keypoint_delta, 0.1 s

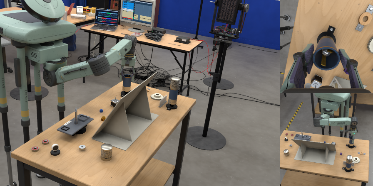R -17 782 1929, 0 100 0, 100 0 -7, 58. Base. Camera 1752, 3 41 91, 100 -8 0

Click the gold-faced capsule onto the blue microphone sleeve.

R500475500495500500504500499 B500500500
